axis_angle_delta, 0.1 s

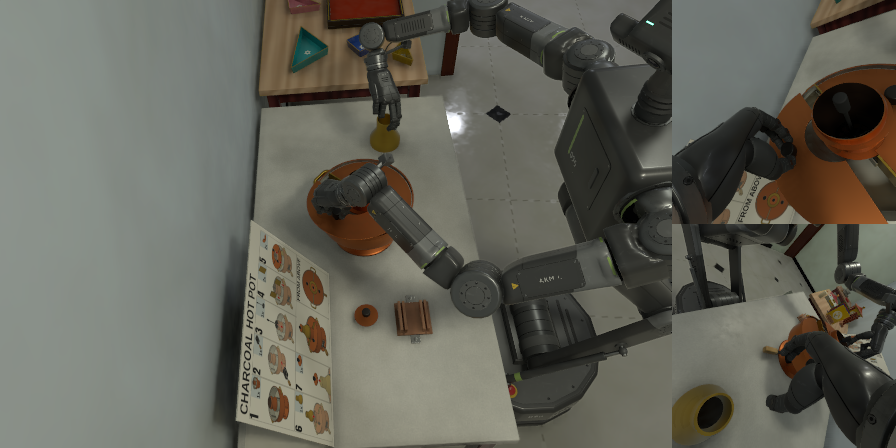R 438 -412 901, 12 12 -98, -38 92 7, 66, tips 15 6 124, 24 87 125, 6 88 125, -10 40 66, -22 39 60. L 588 -76 924, 0 0 -100, -75 66 0, 16, tips 15 -30 124, 24 -62 126, 6 -61 125, -10 -43 56, -22 -42 51. Base. Camera 547 658 1932, 3 -57 -82, -100 3 -6

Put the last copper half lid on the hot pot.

right position: 0.0 0.0 0.0; gripper: 6.6; thumb: 0.0 0.0 0.0; index: 0.0 0.0 0.0; middle: 0.0 0.0 0.0; little: 0.0 0.0 0.0
left position: -0.4 -0.4 -0.1; rotation: -0.86 0.45 -0.23 2.2; gripper: 0.2; thumb: 0.3 -2.2 -0.7; index: -0.3 1.5 -0.6; middle: 0.0 0.9 -0.4; ring: 0.0 0.0 0.0; little: 0.0 0.0 0.0
base: 0.0 0.0 0.0
